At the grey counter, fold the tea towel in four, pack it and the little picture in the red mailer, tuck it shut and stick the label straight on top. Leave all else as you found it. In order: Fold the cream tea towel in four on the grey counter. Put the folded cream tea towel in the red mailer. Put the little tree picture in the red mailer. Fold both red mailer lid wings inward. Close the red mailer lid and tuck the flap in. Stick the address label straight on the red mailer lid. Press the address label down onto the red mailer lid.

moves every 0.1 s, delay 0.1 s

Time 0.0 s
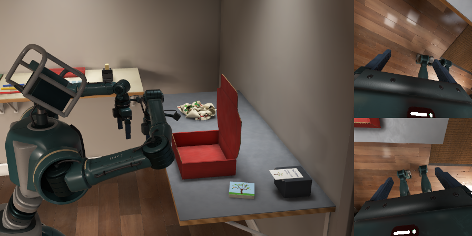C522 R476692648500600500538500407110e482655575 L438714742501600500538500408110e365671759

hold
R500498500 L500498500
R500494500e500494500 L500494500e500494500
R500489500e500488500 L500489500e500488500
R500484500e500483500 L500484500e500483500
R500480500e500481500 L500479500e500481500
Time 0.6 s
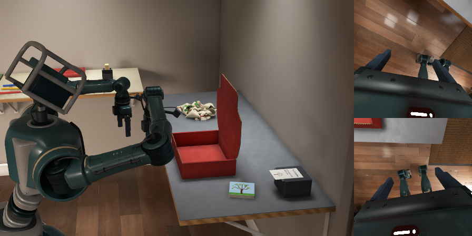C522 R476689648500600500538500407110e482653575 L438710742501600500538500408110e365668759

R500475500e499478501 L500475500e501479500
R500477500e500479500 L500478500e500480500
R500479500e500480500 L500479500e500480500
R500481500e500481500 L500481500e500480500
R500481500e500481500 L500481500e500481500
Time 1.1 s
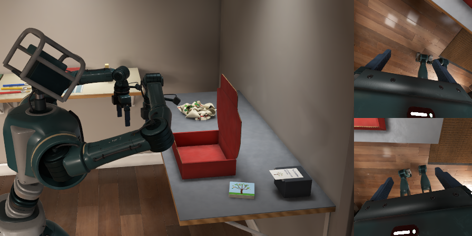C522 R476676648500600500538500407110e482641575 L438697742500600500538500408110e365657759

R500482500e500481500 L500482500e500481500
R500481500e500481500 L500481500e500481500
R500481500e500481500 L500481500e500481500
R500480500e500481500 L500481500e500481500
R500481500e500481500 L500482500e500481500
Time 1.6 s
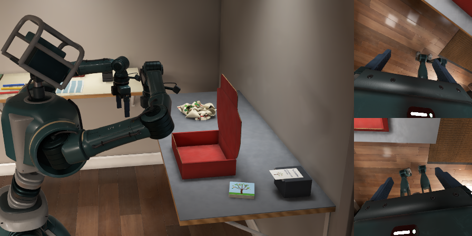C522 R476664648500600500538500407110e482628575 L438686742500600500538500408110e365644759

R500481500e500481500 L500481500e500481500
R500481500e500481500 L500481500e500481500
R500481500e500481500 L500481500e500481500
R500483500e500482500 L500482500e500482500
R500483500e500482500 L500482500e500482500
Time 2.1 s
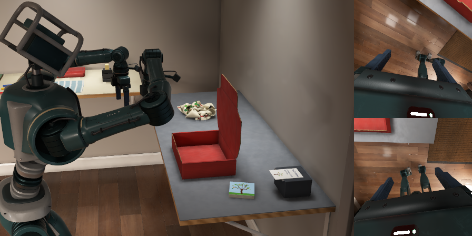C522 R476655648500600500538500407110e482620575 L438676742500600500538500408110e365635759

R500482500e500482500 L500482500e500482500
R500481500e500482500 L500482500e500482500
R500483500e500483500 L500484500e500482500
R500488500e501485499 L500488500e499484500
R500494500e501490499 L500493500e499489500
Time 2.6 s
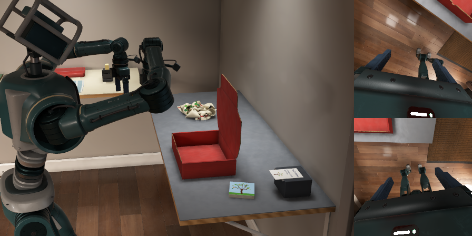C522 R476645648500600500538500407110e482608575 L438666742501600500538500408110e365624759

hold
hold
L500499500
hold
R500499500
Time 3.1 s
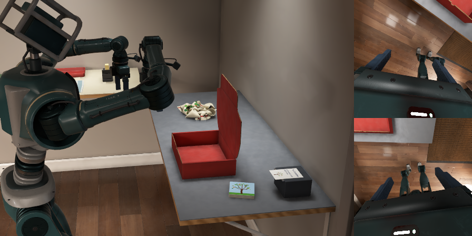C522 R476644648500600500538500407110e482607575 L438666742501600500538500408110e365623759

hold
B501501500
B501503499
B502505499
B503507499
B503508499
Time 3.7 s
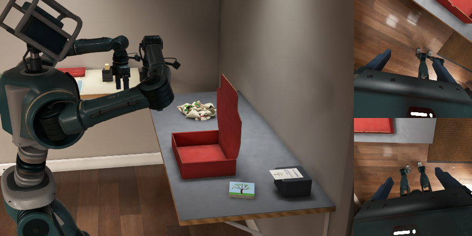C522 R476644649500600500538500407110e482607576 L438666743501600500538500408110e365623761

B504509498
B505511498
B505513498
B505514498
B506516497
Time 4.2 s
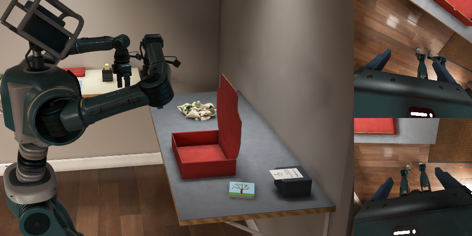C522 R477644655500600500537500407110e482607582 L439666749500600500538500407110e366623767

B507517497
B508519497
B509520497
B509521496
B510523496
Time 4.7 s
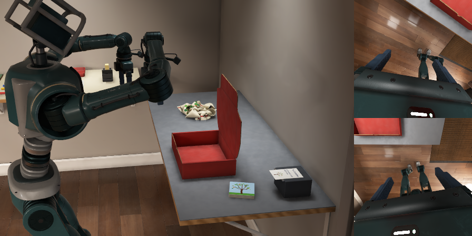C522 R477644666500600500536500407110e481607593 L441666761500600500536500407110e368623780

B510524496
B510525496
B511527495
B512528495
B512529495
